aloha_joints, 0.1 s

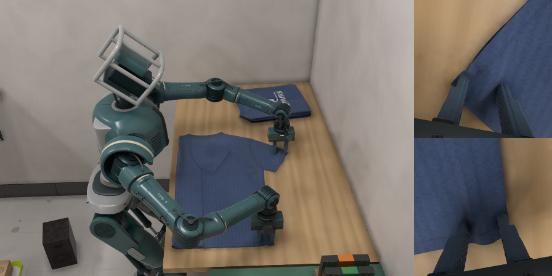R joints 68 49 -75 86 -104 86 -55, 509 -292 815, 0 1 -100, 100 1 0, 36. L joints 84 16 -102 39 -83 77 -67, 629 203 815, 0 0 -100, -100 -1 0, 36. Torso joints 347. Base. Camera 334 -1374 2079, -1 80 -60, 100 -1 -3
[1.466, 0.283, -1.772, 0.680, -1.453, 1.347, -1.171, 0.32, 1.183, 0.856, -1.312, 1.496, -1.812, 1.508, -0.966, 0.32, 0.347, 0.000, 0.000, 0.000]

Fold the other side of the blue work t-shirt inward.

[1.465, 0.289, -1.777, 0.696, -1.458, 1.347, -1.159, 0.30, 1.176, 0.865, -1.313, 1.508, -1.814, 1.502, -0.962, 0.30, 0.346, 0.000, 0.000, 0.000]
